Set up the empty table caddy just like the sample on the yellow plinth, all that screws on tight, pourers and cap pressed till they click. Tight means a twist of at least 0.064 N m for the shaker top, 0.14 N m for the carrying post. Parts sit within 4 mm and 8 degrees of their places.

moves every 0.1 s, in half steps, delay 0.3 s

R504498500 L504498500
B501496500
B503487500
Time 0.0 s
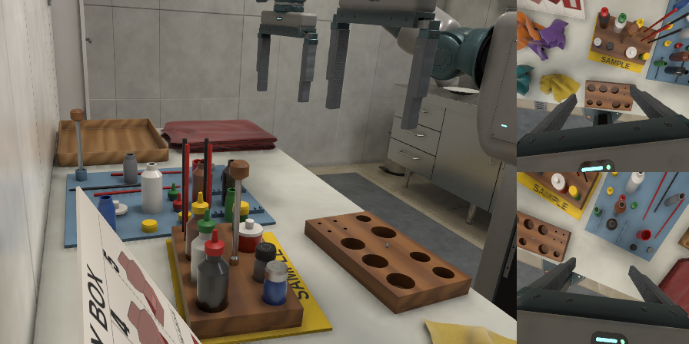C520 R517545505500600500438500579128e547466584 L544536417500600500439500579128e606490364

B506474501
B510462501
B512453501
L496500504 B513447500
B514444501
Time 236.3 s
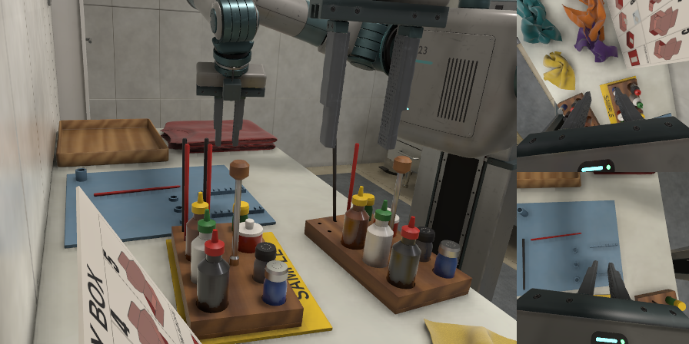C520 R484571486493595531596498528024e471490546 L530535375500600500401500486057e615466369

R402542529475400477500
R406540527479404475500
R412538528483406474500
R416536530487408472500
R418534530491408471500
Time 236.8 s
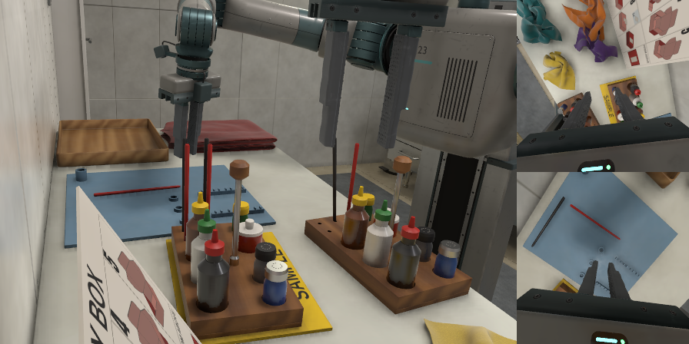C520 R462580491495600505554499584024e471502572 L530535375500600500401500486057e615466369

R417534534495410471500
R420536533497412471500
R425540533501418474500
R438542531503430478500
R457544521504448484500
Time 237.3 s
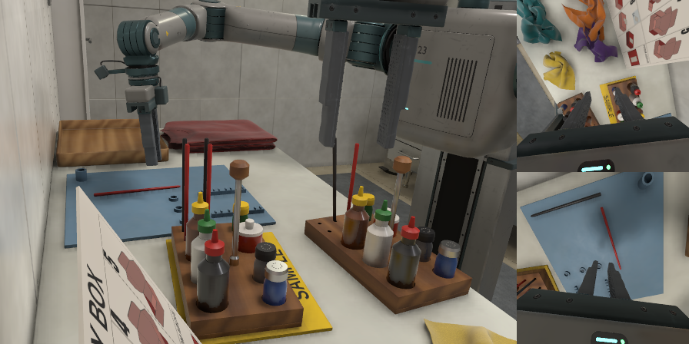C520 R445588498514599502493499600024e470510574 L530535375500600500401500486057e615466369

R474538513503468492500
hold
R498510504
hold
hold
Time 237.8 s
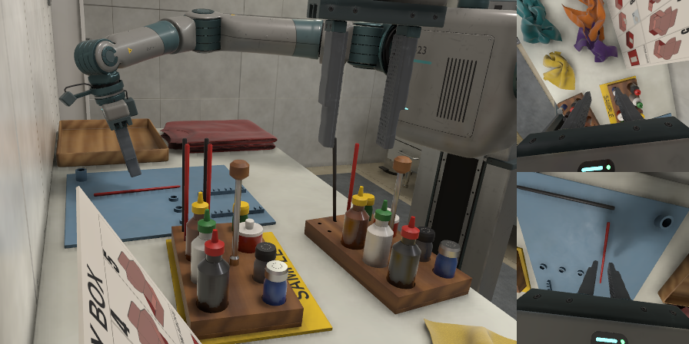C520 R435596502524597510459501591024e468516564 L529535375500600500401500486057e615466369

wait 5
R504496498
R504496497
hold
hold
hold
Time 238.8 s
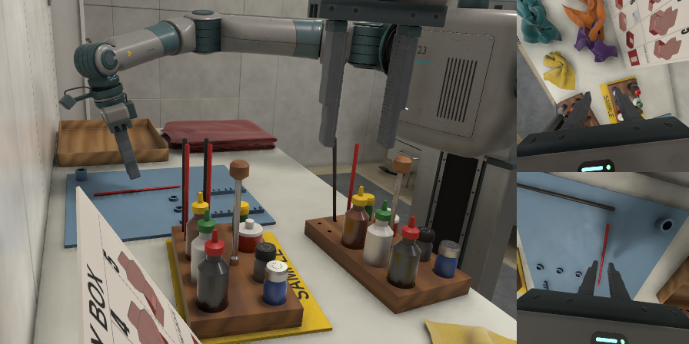C520 R435597502523597510459500591024e468516564 L530535375500600500401500486057e615466369

R502510498
R502522498
R504536498
R504544500
R502542500e498520484
R502538500e500514486
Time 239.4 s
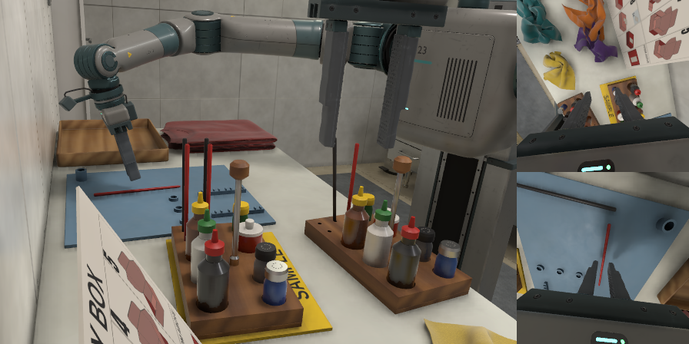C520 R435599502523597511459500591024e468518563 L530535375500600500401500486057e615466369

hold
hold
R504502500
R504500500500500500476
hold
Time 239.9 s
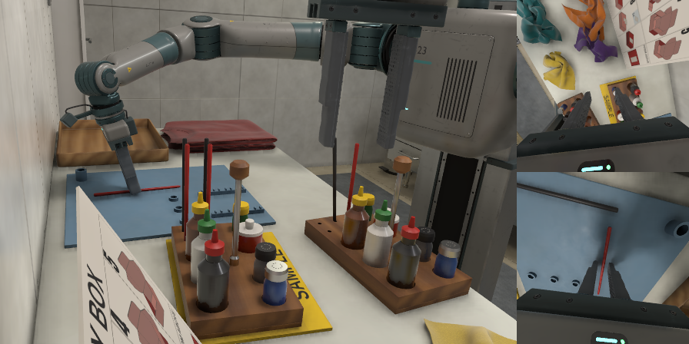C520 R435606501523597510459500591024e468520562 L529535375500600500401500486057e615466369

hold
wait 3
R502482500
R504462500
R509434495500508504500
R519418490497520508500
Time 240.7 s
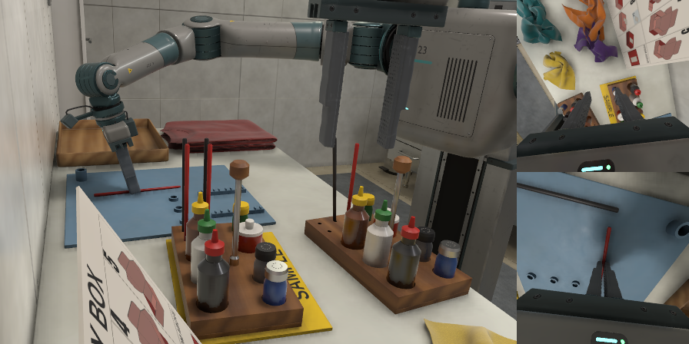C520 R436607501523597510459500591006e468520562 L530535375500600500401500486057e615466369

R537418480496542516500
R554430472495562524500
R565442465496578530500
R571450464498586534500
R573452464500590534500e506458515
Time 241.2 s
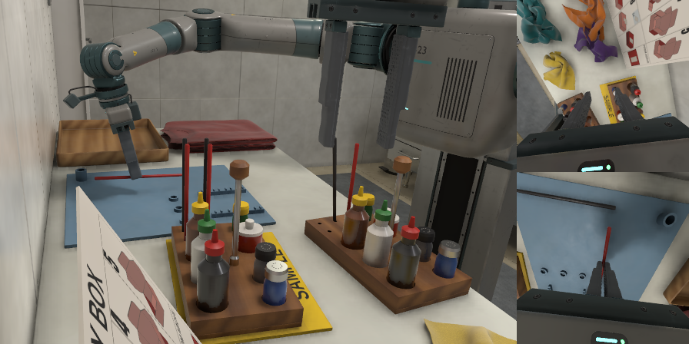C520 R439594499518598506472499596006e469513570 L530535375500600500401500486057e615466369

R573452464506590535500e501454488
R574452469510590533500
R578450469516594534500
R582448472520596533500
R586446472526600531500
